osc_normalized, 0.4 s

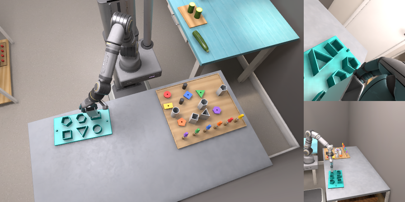R 339 -307 956, 0 1 -100, -10 -100 -1, 45, tips 12 11 104, 20 68 105, 5 68 105. Base. Camera 821 -162 1988, -38 17 -91, 33 94 4

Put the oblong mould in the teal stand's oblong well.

[0.004, -0.017, -0.028, 0.000, 0.000, 0.000, 0.26, 0.006, -0.005, 0.000, 0.000, 0.000, 0.000, 0.000, 0.000, 0.000, 0.000, 0.000, 0.000]
